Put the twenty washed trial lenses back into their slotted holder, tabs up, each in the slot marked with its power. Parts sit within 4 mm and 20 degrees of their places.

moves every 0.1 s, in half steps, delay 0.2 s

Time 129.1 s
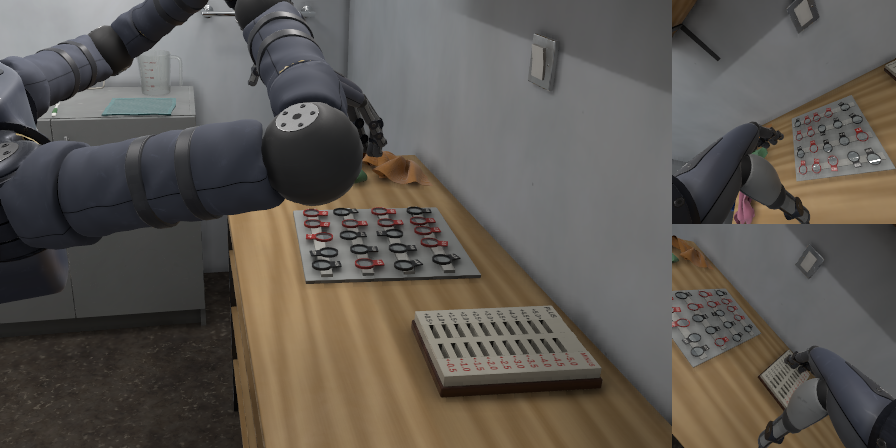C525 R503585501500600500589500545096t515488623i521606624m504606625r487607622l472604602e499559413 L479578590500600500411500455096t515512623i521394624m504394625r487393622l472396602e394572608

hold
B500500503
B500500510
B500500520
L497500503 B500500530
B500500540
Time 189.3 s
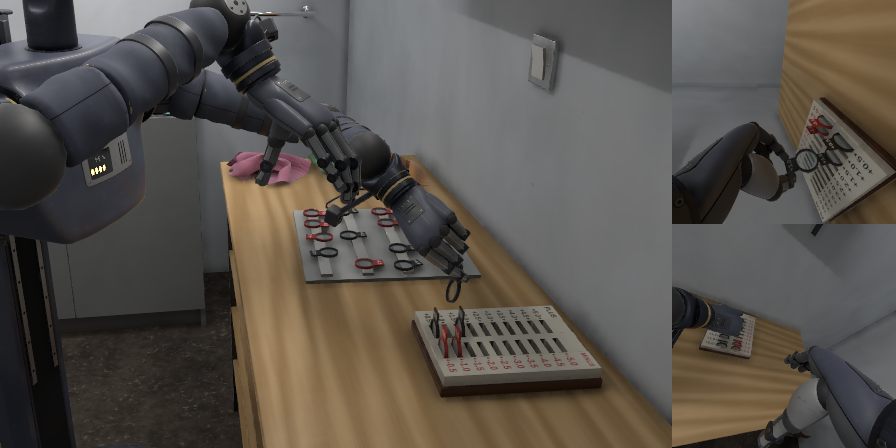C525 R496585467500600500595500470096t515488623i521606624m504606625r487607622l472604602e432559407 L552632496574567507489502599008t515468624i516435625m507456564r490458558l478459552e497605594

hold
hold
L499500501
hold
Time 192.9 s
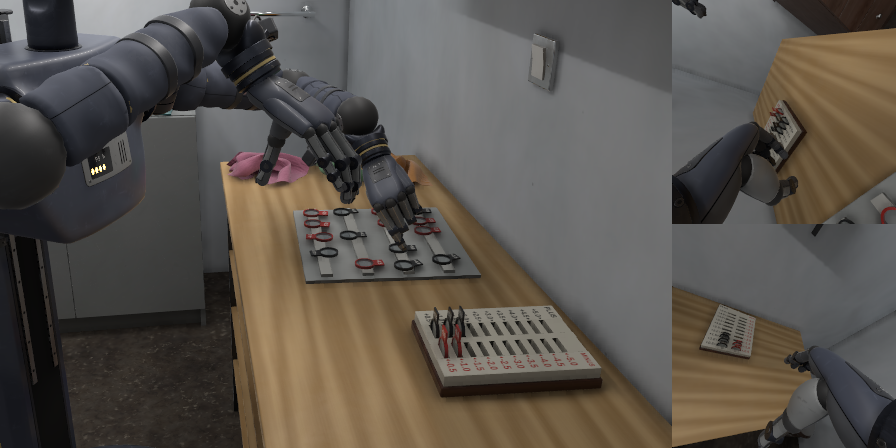C525 R496585467500600500595500470096t515488623i521606624m504606625r487607622l472604602e432559407 L531635543537593500494502600016t515475624i516431625m507457574r490460566l478461560e478593637

L466510602499504533500
L467512603499504533500
L469514602499504533500
L469516602500504534500
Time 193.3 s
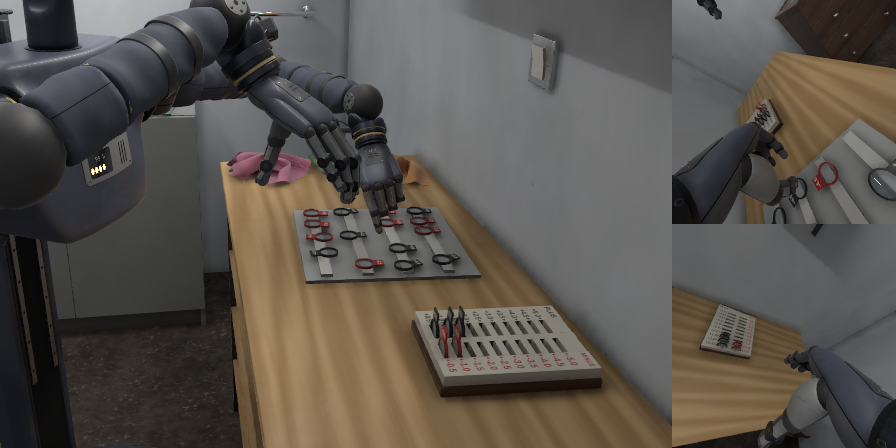C525 R496585467500600500595500470096t515488623i521606624m504606625r487607622l472604602e432559407 L521637567511599498495503600016t515475624i516431625m507457574r490460566l478461560e466588649

L467516600501502533500
L467518600500502531500
L467520600500504531500
L469522599500504531500
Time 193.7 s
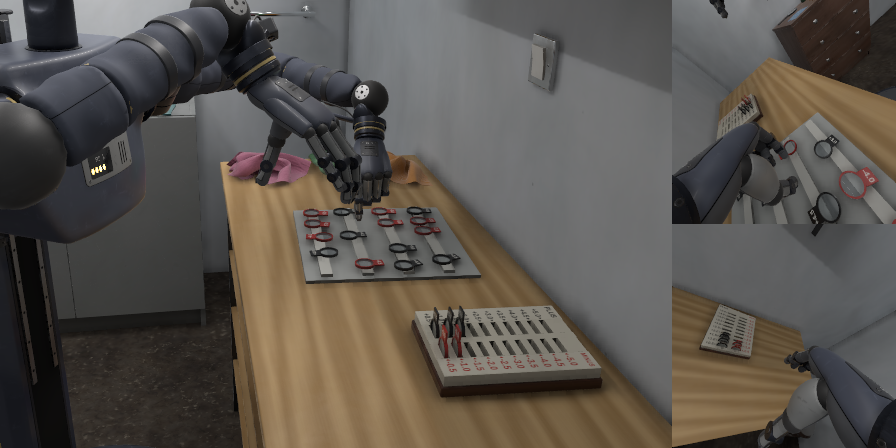C525 R496585467500600500595500470096t515488623i521606624m504606625r487607622l472604602e432559407 L513641589488599497497503600016t515475624i516431625m507457574r490460566l478461560e456584655

L467524598501504533500
L467528598501504533500
L469528593501502530500
L473526581501502524500
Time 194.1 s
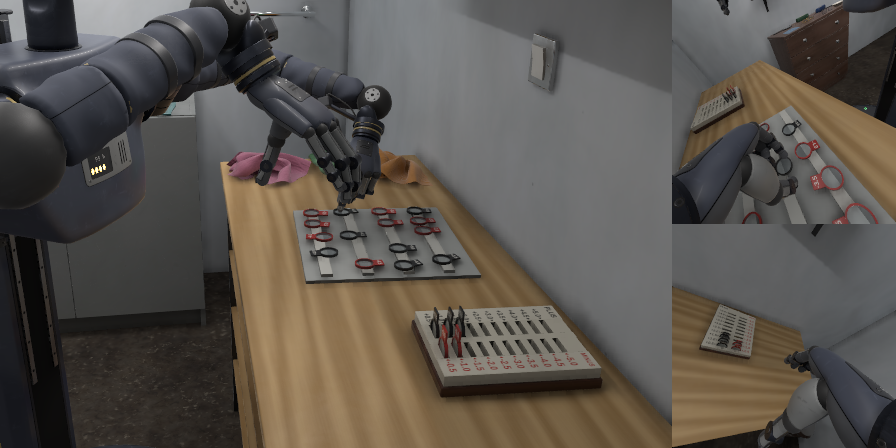C525 R496585467500600500595500470096t515488623i521606624m504606625r487607622l472604602e432559407 L507645607468595497499503600016t515475624i516431625m507457574r490460566l478461560e453583656

L479524561500502520500
L487520538501502513500
L493516521503502508500
L497508508
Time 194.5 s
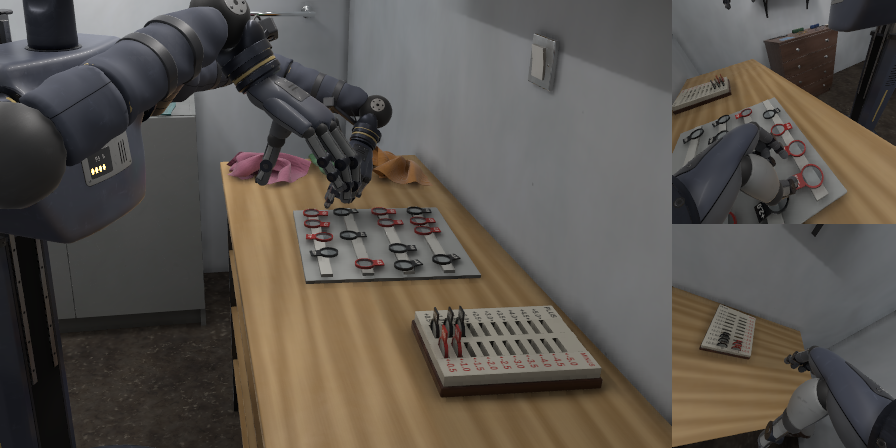C525 R496585467500600500595500470096t515488623i521606624m504606625r487607622l472604602e432559407 L501650621455589497500503600016t515475624i516431625m507457574r490460566l478461560e453584656

hold
hold
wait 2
L500518500
L501536501499500501500
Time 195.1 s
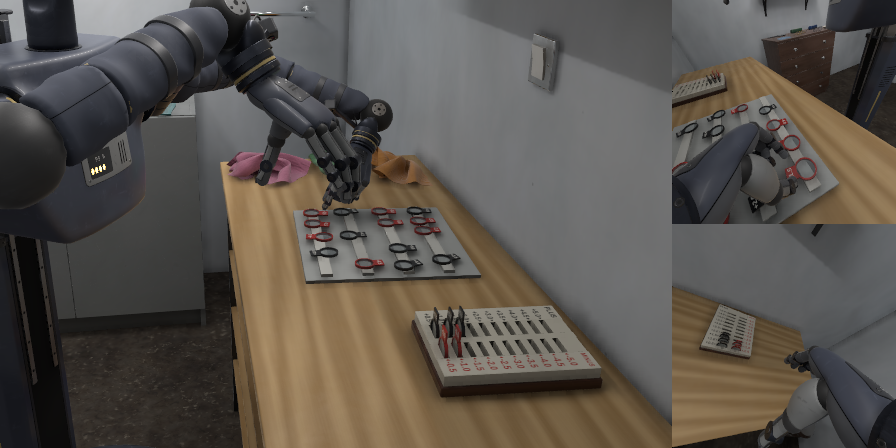C525 R496585467500600500595500470096t515488623i521606624m504606625r487607622l472604602e432559407 L501651622453588498500502600016t515475624i516431625m507457574r490460566l478461560e454585656

L501534501
L500520500t500496500i499504500
L499508499t500495500i499505500
L499502499500502497500i500505500
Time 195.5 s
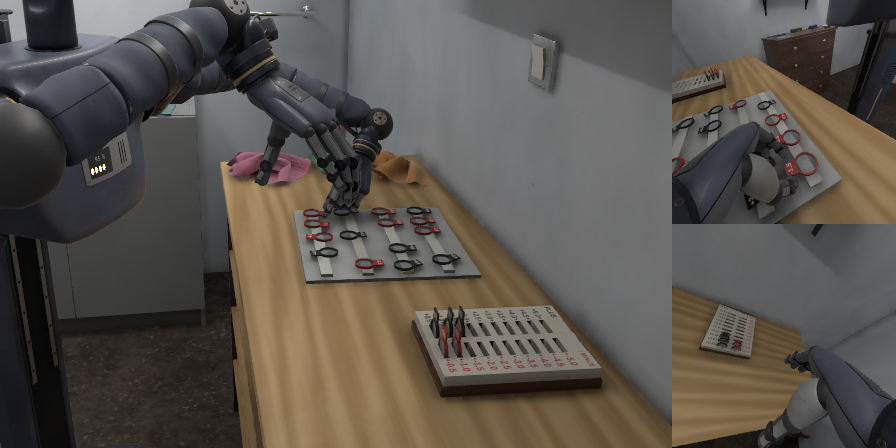C525 R496585467500600500595500470096t515488623i521606624m504606625r487607622l472604602e432559407 L501657622452588498500503600015t515474624i515431626m507457574r490460566l478461560e456588654

Lt500498500
Lt500496499i501505499m500500499l500500499
Lt500494498i501507498m500500497r500500497l501500497
L500498500t499496499i500504499
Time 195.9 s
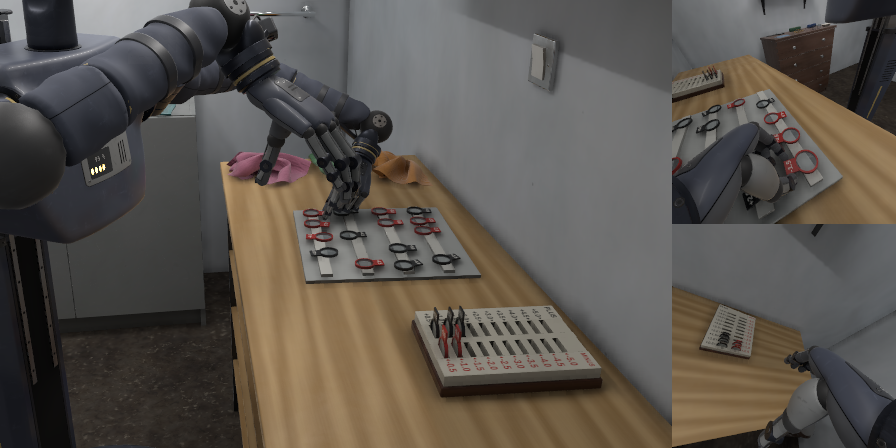C525 R496585467500600500595500470096t515488623i521606624m504606625r487607622l472604602e432559407 L501658622453588498501503600009t516471624i515436626m507457574r490460566l478461560e456588654

L500490497i500504499m500500497r500500497l501500497
L503480492501498499500m500500497r500499498l500499498
L510470479501498496500t501496499r500499498
L517460460500498492500
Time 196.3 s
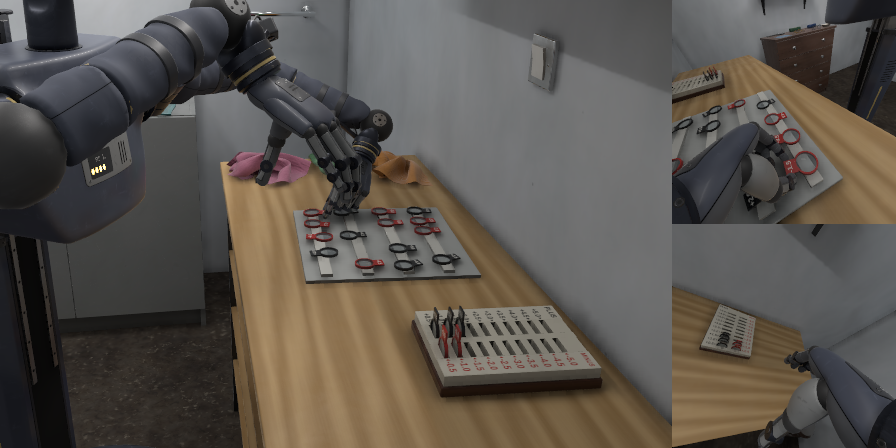C525 R496585467500600500595500470096t515488623i521606624m504606625r487607622l472604602e432559407 L501656621453589498500502600009t515471624i515437625m507457570r490460562l479460556e455587655

L525452438499498487500
L534452418499498484500
L537456407500498483500
L540460404500498483500e528502486
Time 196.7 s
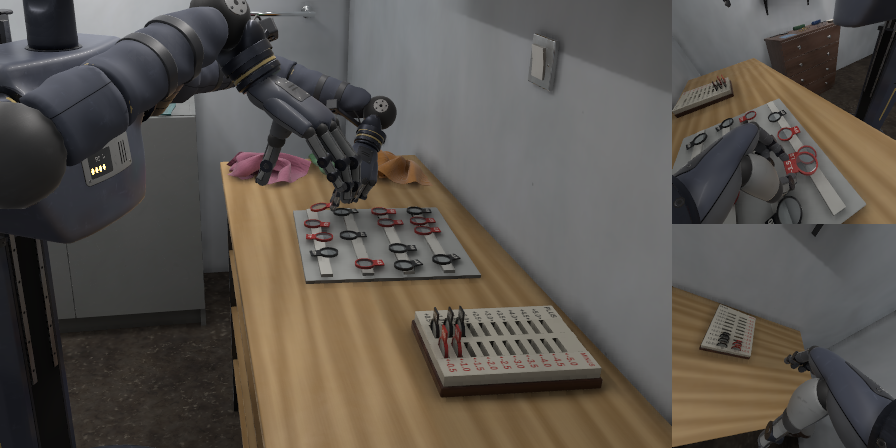C525 R495585467500600500595500470096t515488623i521606624m504606625r487607622l472604602e432559407 L507647609461592498499502600009t515470624i515437625m507457569r490459561l479460555e456586655

L540464404499496482500
L541468402499496482500
L538472402499496482500
L540474401500496480500
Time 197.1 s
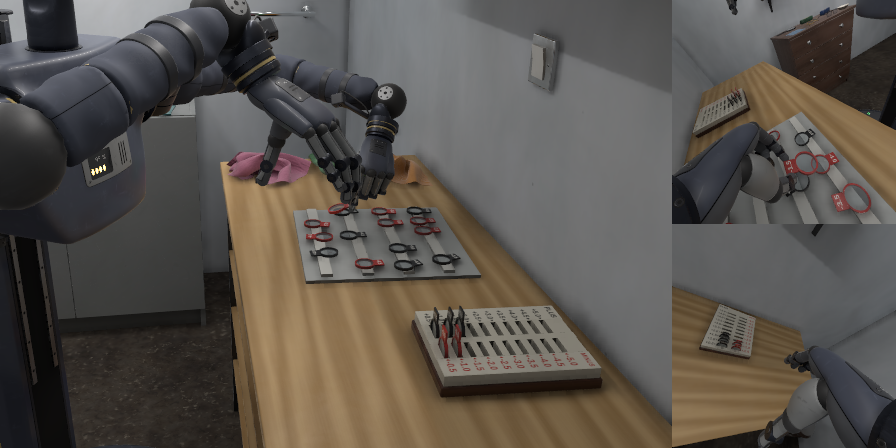C525 R496585467500600500595500470096t515488623i521606624m504606625r487607622l472604602e432559407 L517638585475597497497502600009t515470624i515437625m507457569r490459561l479460555e463587651

L540476401500498480500
L540476401500498480500
L541478402500496480500
L541480400500496480500
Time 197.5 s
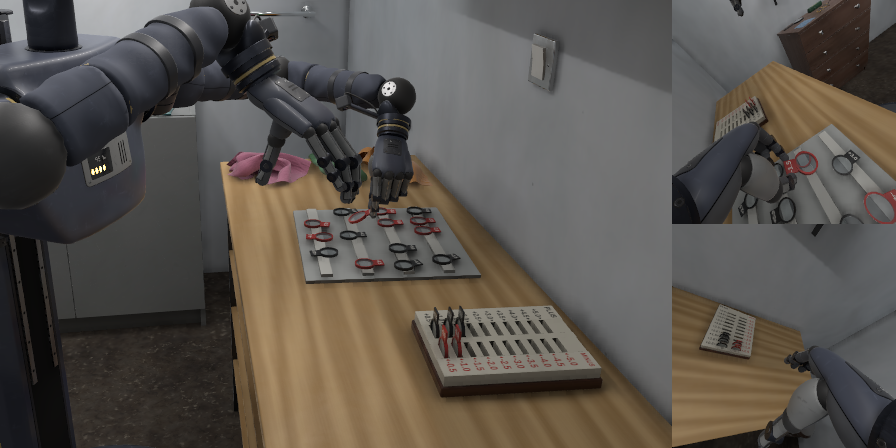C525 R496585467500600500595500470096t515488623i521606624m504606625r487607622l472604602e432559407 L526634567488599497496502600009t515470624i515437625m507457569r490459561l479460555e473590643

L541482400500496480500e554504441
L541484400501496482500m500499499r500499499l500500499e552500436
L540486401501498482500t501495499i501505499e550498434
L540488401500498480500t501494499i501506499m500499498r500499498l500500499e545496432
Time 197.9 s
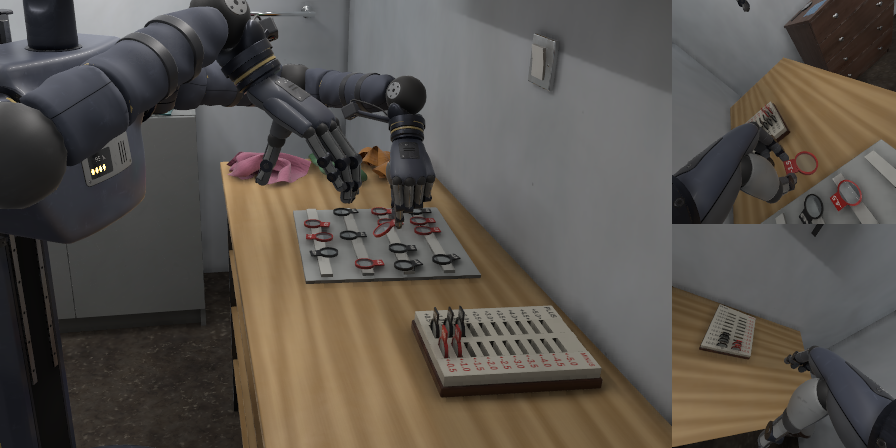C525 R496585467500600500595500470096t515488623i521606624m504606625r487607622l472604602e432559407 L536629542503600498493502600009t515470624i515437625m507456568r490459561l478460555e485592630

L541490400500496480500t500493498i501506498m500500498l500500498
L541492400501496479500i501507498m500500498r500499498
L541496400501496479500m500500498l500499499
L541498400500496480500
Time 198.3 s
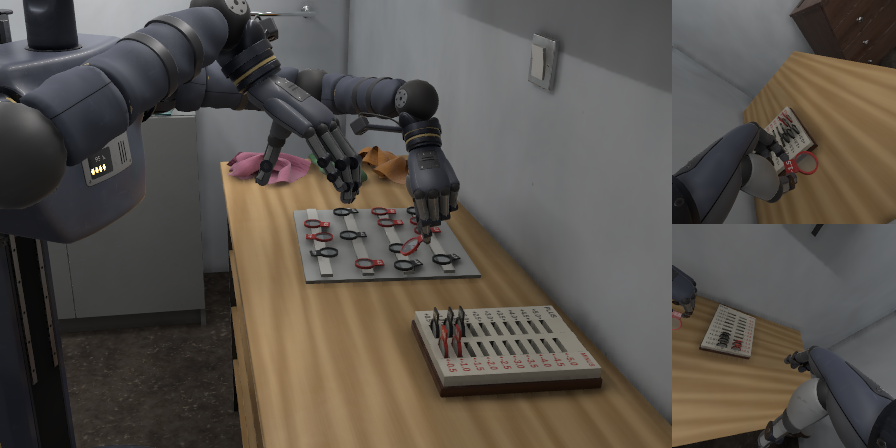C525 R496585467500600500595500470096t515488623i521606624m504606625r487607622l472604602e432559407 L546627521518598499492502600009t515470624i515437625m507456566r490458558l478460553e495591613

L541504400501498482500
L541508400503498480500
L541516400501496479500
L540526407501496479500e509498407
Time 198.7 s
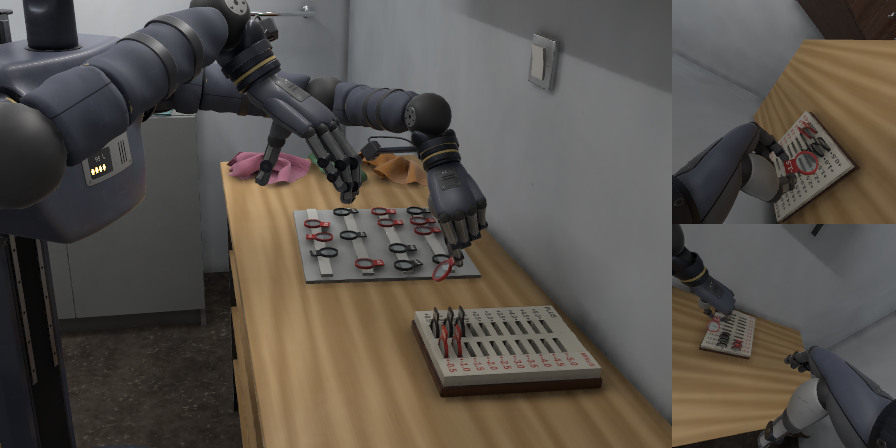C525 R496585467500600500595500470096t515488623i521606624m504606625r487607622l472604602e432559407 L555628499531595501490502599009t515470624i515437625m507456565r490458558l478459553e501591593

L531536426501498484500
L523538449500498489500
L513536473
L506526492500500497500t501494499i500506499
